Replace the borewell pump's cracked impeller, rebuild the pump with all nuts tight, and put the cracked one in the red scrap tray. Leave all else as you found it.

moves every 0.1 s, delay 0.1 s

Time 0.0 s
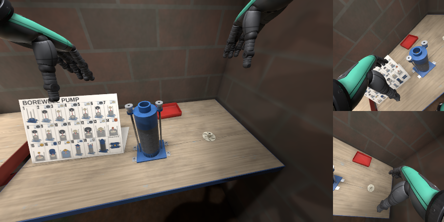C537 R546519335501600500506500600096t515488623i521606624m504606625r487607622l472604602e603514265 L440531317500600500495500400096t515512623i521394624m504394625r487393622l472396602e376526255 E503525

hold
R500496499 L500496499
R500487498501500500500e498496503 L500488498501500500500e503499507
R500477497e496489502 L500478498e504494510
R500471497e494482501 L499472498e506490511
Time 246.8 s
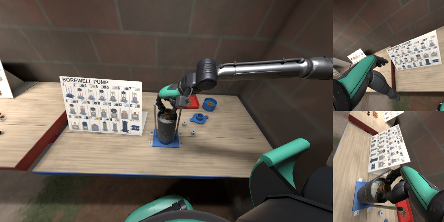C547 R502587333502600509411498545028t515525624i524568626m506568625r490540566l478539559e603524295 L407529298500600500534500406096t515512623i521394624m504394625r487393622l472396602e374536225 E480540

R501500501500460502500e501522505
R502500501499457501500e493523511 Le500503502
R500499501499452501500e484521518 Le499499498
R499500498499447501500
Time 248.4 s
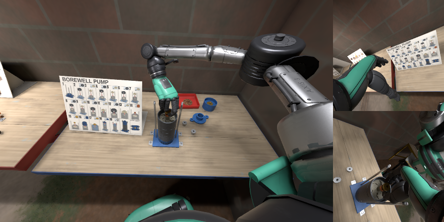C547 R502588334494599492560497420028t515525624i524568626m507569625r490540566l478539559e559529319 L407529298500600500534500406096t515512623i521394624m504394625r487393622l472396602e374535225 E480540

Rt500504500i500494500m500495500
R500500499500501499500t500505500
R500500499500502499500i500493500m500494500
R500500500500503500500t500501500i500499499m500499499
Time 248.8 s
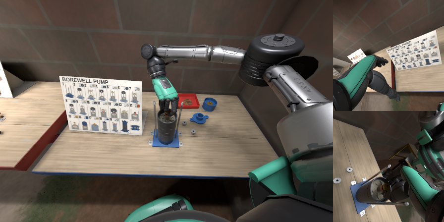C547 R502588333495600492560496420021t515528624i524564626m507565626r490540566l478539559e559529319 L407529298500600500534500406096t515512623i521394624m504394625r487393622l472396602e374535225 E480540

R500500500500505500500t501508498i499494498m499496498r500501499
R500500500500510500500t502519494i498489496m499491496r500500497l501500498
R500500500500521500500t503528490i497485495m499487495
R500499499501538500500t503527490r500500497l501500497e524501496
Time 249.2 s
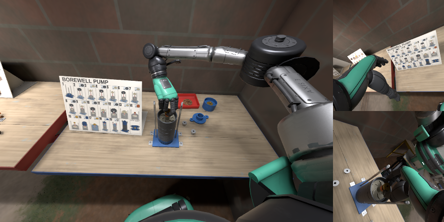C547 R502588333495600492550496413017t515530624i524562625m506563625r490540564l479539558e560530319 L407529298500600500534500406096t515512623i521394624m504394625r487393622l472396602e374535224 E480540

R500499499501551500500i497484495m500487495r500500497
R500499498500556500500r500500497l501500498e545501487
R500499498499557501500i498484494r500500497l500500498
R499500498500557501500e551499477
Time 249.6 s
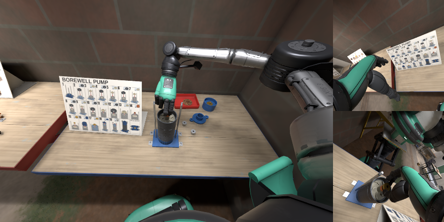C547 R502589334492600499481497402017t515530624i524562626m507563625r490540561l479539555e573531315 L407529298500600500534500406096t515512623i521394624m504394625r487393622l472396602e373535224 E480540

R499500498500558500500t503527489m499488495r500501497l500500498
R499500498500558500500
R498500498500556501500i497487495m499489495r500501498l500501498e539499471
R498500499500551501500
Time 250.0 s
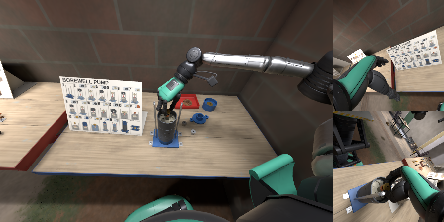C547 R502589334494600507410498457016t514530624i525561625m506562625r490541558l479540553e597531302 L407529298500600500534500406096t515512623i521394624m504394625r487393622l472396602e373535224 E480540

R498500499500547500500
R498500499500545500500r500501499l500501499
R498500499500543500500
R498501499500541500500
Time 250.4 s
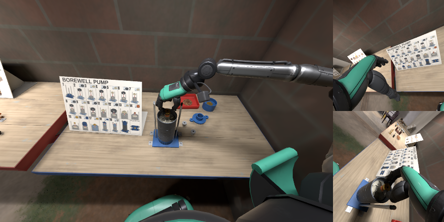C547 R502589334499600509402497520016t513530624i524560625m506562625r490541557l478541551e604530295 L407529298500600500534500406096t515512623i521394624m504394625r487393622l472396602e373535224 E480540

R498501500500542499500t506528489r499501499
R498501500500544499500e490499511 Le500500500
R499501501501547499500
R499501501501552498500
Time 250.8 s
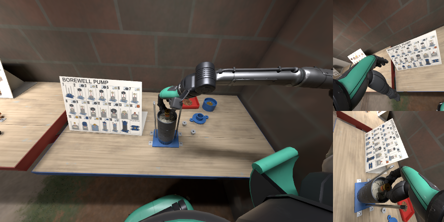C547 R502589333503600508426497568016t513530624i524560625m506563625r490542556l478541551e603530296 L407529298500600500534500406096t515512623i521394624m504394625r487393622l472396602e374535224 E480540

R499501502501556498500
R500501502501558498500e444485536
R500501502501559498500t507527489i497486495r500501500l500501500 Le500502501
R500501502500559497500e439491527
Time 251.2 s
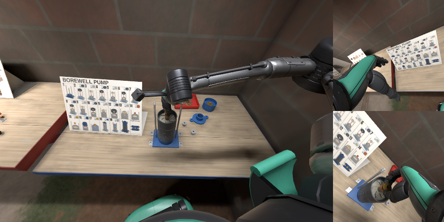C547 R502589334507600503497497600016t514530624i525561625m506563625r490542556l478541551e587527308 L407530299500600500534500406096t515512623i521394624m504394625r487393622l472396602e374536225 E480540

R500501502499558497500e440483517 Le500504503
R501501502499558497500e443468507
R501501502500558497500e445463499
R502500501500558497500e454472496
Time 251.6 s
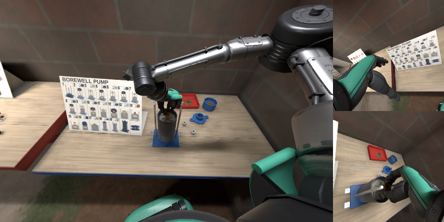C547 R502588333507600495578498562016t516530624i525561625m506562624r490543556l478542551e559514315 L407529298500600500534500406096t515512623i521394624m504394625r487393622l472396602e374536225 E480540

R502500502500555498500e465483496
R502500502500549499500e475491497
R502501501499543499500e481491496
R501501500499532499500e481486493
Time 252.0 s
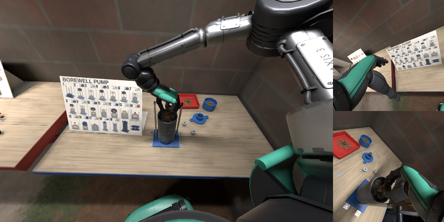C547 R502588333503600492600497503016t516530624i525561625m506562625r490543556l478542551e550509314 L407529298500600500534500406096t515512623i521394624m504394625r487393622l472396602e374535225 E480540

R501500501500516499500
hold
hold
hold
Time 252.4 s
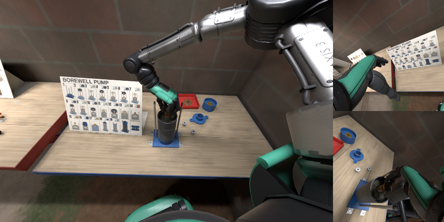C547 R502589334501600492598497482016t516530624i525561625m506562624r490543556l478542551e545506312 L407530298500600500534500406096t515512623i521394624m504394625r487393622l472396602e374536225 E480540

R501500500499499500500t501514496i498492498m500495498
R501499500499496500500t501500500i500500501m500499500
R500499500500486499500t500499500i500501500m500501500
R500499500500474499500t500499500i500502500m500502500e499491495
R500499500500459500500t500499499i500502499m500503499
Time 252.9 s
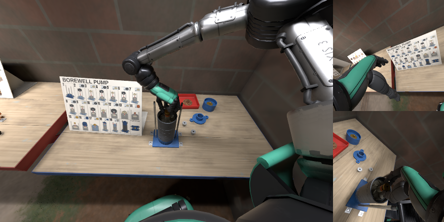C547 R502589334503600491600496495020t517527624i525563626m506563625r490543556l478542551e545505312 L407529298500600500534500406096t515512623i521394624m504394625r487393622l472396602e374536225 E480540

R500499500500446500500t500498500i500503500m500503500e513483491
R501499501500439501500t499497500i500503499m501506500
R501500499499438501500i500503500r500500501l500500501e537495496
R500500498500438501500t499499500r500497503l501498503e552511501
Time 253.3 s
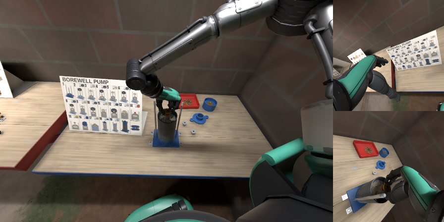C547 R502588334509600496568497573027t516525624i525567625m506568625r490543556l478542551e554499309 L407529298501600500534500406096t515512623i521394624m504394625r487393622l472396602e374536225 E480540

R499500498500438501500i499501500r500497504l500499502e564524501
R499500498500438501500m500500501r500499503l501498505e572533495
R499499498500438501500r500500506l500500503e576542487
R500499499501440502500l500500503
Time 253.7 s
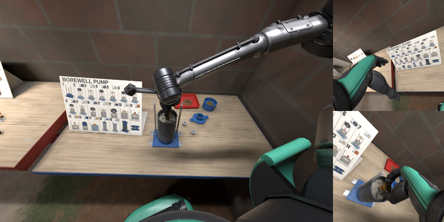C547 R502588333509600503497498600028t516525624i524568625m507568625r490541560l478540555e574507308 L407529298501600500534499406096t515512623i521394624m504394625r487393622l472396602e374536225 E480540

R501499500501442502500r500500504l500500502
R501498500501447502500r500500502
R501499500500454501500e528516479
R501500500500458501500l501500501
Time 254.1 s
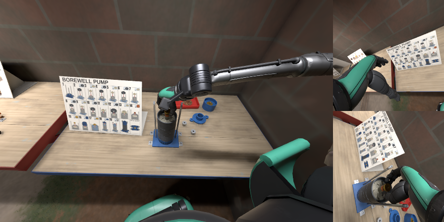C547 R502588333504600509427497568028t516525624i524568625m506568625r490540566l478540558e598521298 L407529298500600500534500406096t515512623i521394624m504394625r487393622l472396602e374536225 E480540

R500499501500460502500e511513492
R501499502500461502500l501499501e505519499
R502499502499462501500
R502499502499459501500
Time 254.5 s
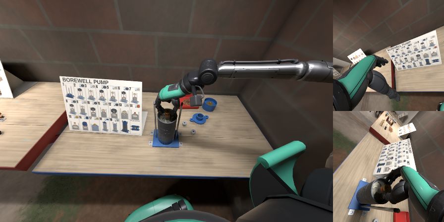C547 R502588333499599510402497517028t516525624i524568625m506568625r490540566l479539559e604526295 L407529298500600500534500406096t515512623i521394624m504394625r487393622l472396602e374536225 E480540

R500499500499455501500t499501500m500501500
R499500498500451500500m501504500
R498500498500445500500m501507500
R499499501500440500500m501502500e458501531
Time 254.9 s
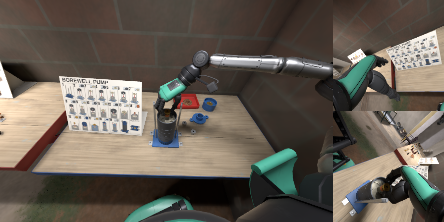C547 R502588334494600507411498454027t515526624i524568625m506568625r490540566l479539559e598529301 L407529298500600500534500406096t515512623i521394624m504394625r487393622l472396602e374536225 E480540

R500499502499438500500
R500500502499438500500m500499500e445498528
R500501501499438499500
R499501500499438499500l500500501e445499518
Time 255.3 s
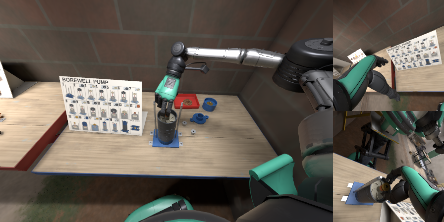C547 R502589334490599498489497401028t515526624i524568625m507569625r490540566l479539559e574529315 L407529298500600500534500406096t515512623i521394624m504394625r487393622l472396602e374536225 E480540

R499501500500438499500
R500500501500444499500e461496507
R500500501500465498500
hold
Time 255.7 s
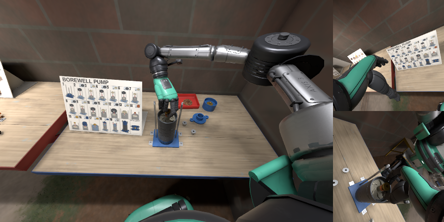C547 R502589334494599492559497419027t515526624i524568625m506569625r490540566l479539560e559528319 L407529298500600500534500406096t515512623i521394624m504394625r487393622l472396602e374536225 E480540

hold
hold
R501500500500501500500t500502500i500497500m500497500
R500500500500502500500t500504500i500496500m500496500
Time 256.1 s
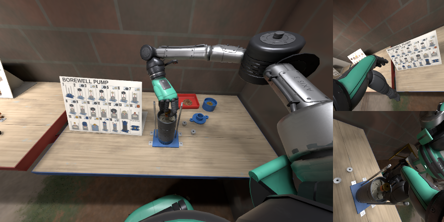C547 R502589334495600492560496420027t515526624i524568625m506568625r490540566l479539560e558528319 L407529298500600500534500406096t515512623i521394624m504394625r487393622l472396602e374536225 E480540

R500500500500502500500i500496500m500496500
R500499500500503500500t500503500i500495500m500496500
R500499500500508500500i499498499m500498499
R500500500500517500500t501514496i499494498m499494497r500500498l500500498
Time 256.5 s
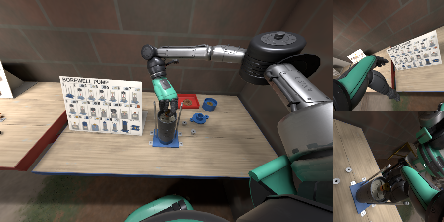C547 R502589334495600492555496416021t515528624i524564626m507565625r490540566l479539560e559529319 L407529298500600500534500406096t515512623i521394624m504394625r487393622l472396602e374536225 E480540

R500500499500533500500t503524492i498489496m499489495r500500497e520501497
R501499499500548500500t504526490i498487496m499488495r500500497l501500497
R501499498500555500500t504525490i498486495m500488495r500500497e545501488
R500499497500557500500t503525490r500500497l501501497
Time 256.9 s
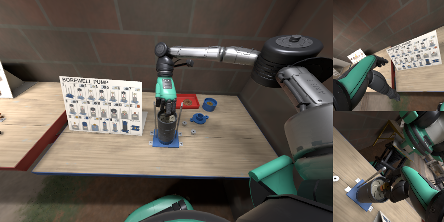C547 R502589334492600496507497400017t515531624i524564625m506563624r490540563l479539557e567529317 L407529298500600500534499406096t515512623i521394624m504394625r487393622l472396602e374536225 E480540

R499499497500558500500m500488496r500500497e551501479
R499499497500558501500i497487496r500500497l500500498
R499499497500557501500t504526490m499489496r500501497l500500498e548498471
R498499497500556500500
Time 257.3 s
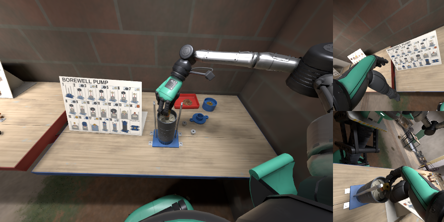C547 R502589334492600504431497428017t514530624i524562625m506562625r490540559l479540554e587530309 L407529298500600500534499406096t515512623i521394624m504394625r487393622l472396602e374536225 E480540

R498500498500553500500r500501498l500501498
R498500498500549500500
R498500498500545500500e517496481
R497500498501542500500t506527489r500501499l500501499
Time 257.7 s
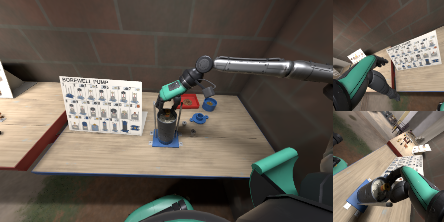C547 R502589334497600508400497493016t513530624i524562625m506562625r490541557l478541552e601529298 L407529298500600500534500406096t515512623i521394624m504394625r487393622l472396602e374536225 E480540

R497500498501540500500
R498501499501540499500e501506500 Le500500500
R498501499500542499500i498489496r499501499
R498501500501545499500e486502515 Le500500500
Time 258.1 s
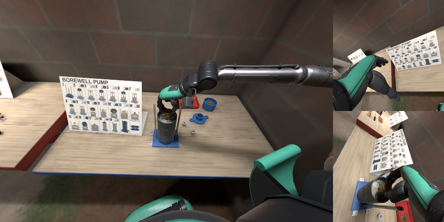C547 R502589333502600508413497550016t513530624i524561625m505562625r490542556l478542551e604529295 L407529298500600500534500406096t515512623i521394624m504394625r487393622l472396602e374536225 E480540

R498500500501550499500
R498501501501555499500
R499501501501557498500e446485537
R499500502501558498500
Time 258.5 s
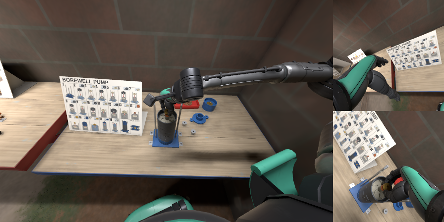C547 R502589333506600505469497595016t513531623i524562625m505563625r490542556l478542551e595528303 L407529298500600500534500406096t515512623i521394624m504394625r487393622l472396602e374536225 E480540

R499500502501558497500
R500501502500558497500e439487521
R500501502500558498500e441473511 Le500496497
R501500502500558498500e446464502
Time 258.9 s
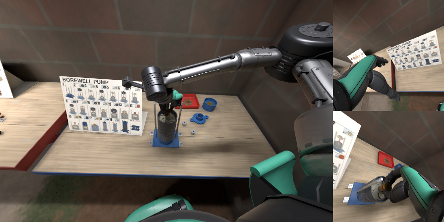C547 R502590333508600498549498587016t514531623i524563625m505562625r490542556l478542551e572524315 L407530299500600500534500406096t515512623i521394624m504394625r487393622l472396602e374536225 E480540

R501501502500558497500e451469497
R502500502499557497500e459477495
R502500502500550498500e473490497
R502500501500543499500e483497499
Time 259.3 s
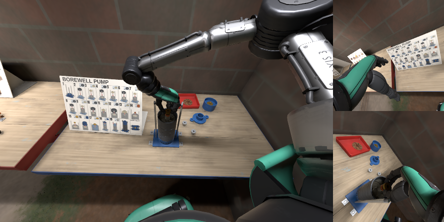C547 R502589333505600492597497525016t515531623i524563625m505562625r490542556l478542551e553511315 L407529298500600500534500406096t515512623i521394624m504394625r487393622l472396602e374535225 E480540

R502500500500537499500e480485493
R502500501499523499500e483482491
R501500501500509499500
hold
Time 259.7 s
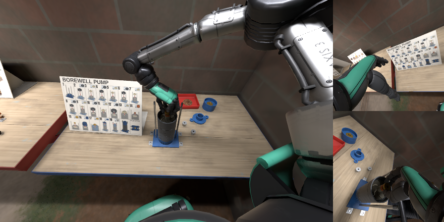C547 R502589334502600491598496482016t515531623i524563625m505562625r490542556l478542551e545506312 L407529298500600500534500406096t515512623i521394624m504394625r487393622l472396602e374535225 E480540

R502500500
hold
Rt504520494i498490497m500492497
R502500500499499500500t501507498i499497499m500497499
R502499500499496500500t500499500i500501500m500501500
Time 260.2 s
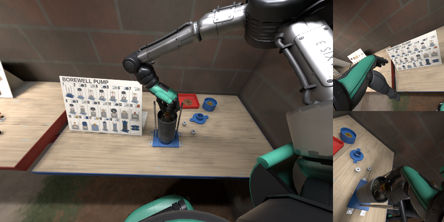C547 R502589333502600491598496482017t515531624i524563625m505562625r490542556l478542551e544505312 L407529298500600500534500406096t515512623i521394624m504394625r487393622l472396602e374535224 E480540

R501499500500486500500
R500499500500475500500t500500499i500502500m500502500
R500499500500459500500t500499500i500503500m500503500e505486493
R500499499500446500500t500499500i500503500m500503500
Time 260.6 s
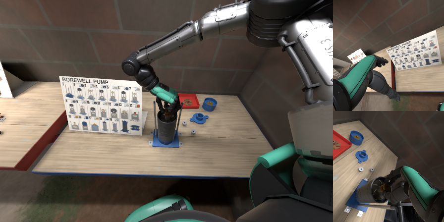C547 R502589334503600491600497500022t515527624i524564625m505564625r490542556l478542551e545504311 L407529298500600500534500406096t515512623i521394624m504394625r487393622l472396602e374535224 E480540

R501499500500439501500m501506500
R501500499500438501500m500502500e539497497
R500500499500438501500e552509500
R499500498500438501500e563522500
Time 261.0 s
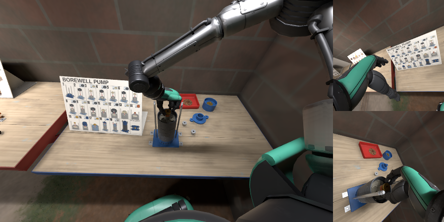C547 R502589334509600496568497573026t515526624i524567625m505567625r490542556l478542551e555500309 L407529298500600500534500406096t515512623i521394624m504394625r487393622l472396602e374535224 E480540

R499500498500438501500e573535496
R499499498500438502500r500498502l500499501e576543487
R500499499500439502500t500499500m501501500r500498506l501498505
R501499499501441502500i500501500r500500505l500499504
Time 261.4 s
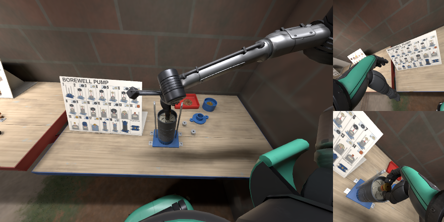C547 R502589333508600504476498597026t515526624i524567625m505567625r490541557l478541552e589516304 L407530298500600500534500406096t515512623i521394624m504394625r487393622l472396602e374535224 E480540

R501499499501447502500r500500503l500499503
R500499499500454502500r500500502l500500502e529515478
R500499500500458501500r500500502
R500498501500460501500r500500502l501500502e512513492
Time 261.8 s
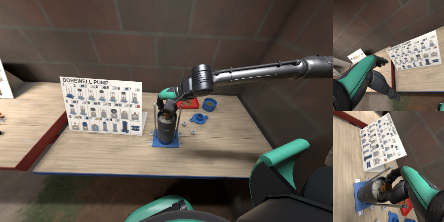C547 R502589333504600509422498562028t515525624i524568625m506568625r490541562l478540556e601522297 L407530298500600500534500406096t515512623i521394624m504394625r487393622l472396602e373535224 E480540

R501498502500461502500r500500502e505520499
R501499502499462502500r500500502l500500502
R501499502499459501500r500500502l500500502
R500499500499455501500
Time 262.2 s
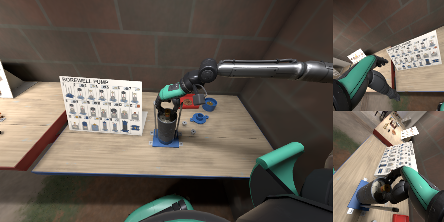C547 R502588334498600509400497504027t515525624i524568625m505567625r490541565l478540559e602528296 L407529298500600500534500406096t515512623i521394624m504394625r487393622l472396602e374535224 E480540

R499499497499451501500m501503501r500499501
R498499496500445501500t500499501m501507502
R499499500500440500500m501503501e456500532
R500500502500438500500m501500500
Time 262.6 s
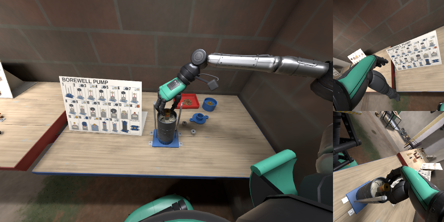C547 R502588334493600506416497445028t515525624i524568625m506568625r490540566l478539560e594529304 L407529298500600500534500406096t515512623i521394624m504394625r487393622l472396602e374535225 E480540

R500500503500438500500e445498528
R500501501499438500500
R499500500499438499500e445498518
R499501500500438499500
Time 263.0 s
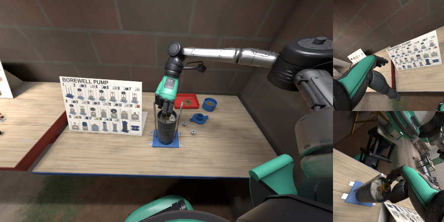C547 R502589334490599498490497401028t515525625i524568625m507569626r490540566l478539560e574529315 L407529298500600500534500406096t515512623i521394624m504394625r487393622l472396602e374535224 E480540

R499500501501444499500e460494507
R500500501500465498500
hold
hold
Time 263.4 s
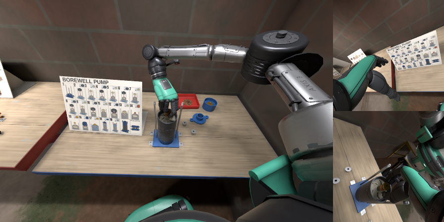C547 R502589334494600492559497419028t515525625i524568625m507569626r490540566l478540560e559528318 L407529298500600500534500406096t515512623i521394624m504394625r487393622l472396602e374535224 E480540

hold
R500499500501501500500t500505500i500498501m499496500
R499499500501502500500t500507500i500496501m499494500
R500499500500503500500i500495500
